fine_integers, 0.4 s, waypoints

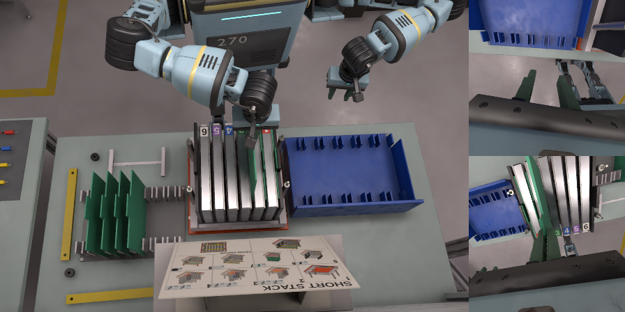R 440 -51 1216, 0 0 -100, -11 -99 0, 3. L 300 252 1100, 0 0 -100, -27 -96 0, 39. Base. Camera 845 -177 2119, -36 7 -93, 16 99 1
44043,-5135,121558,-31320,1757,-31,344,29960,25227,109981,-31073,4294,-22,3865,0,0,0

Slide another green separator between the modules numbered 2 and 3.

44136,-5080,107545,-31329,1765,-17,44,29947,25228,109991,-31073,4291,-26,3865,1,14,1
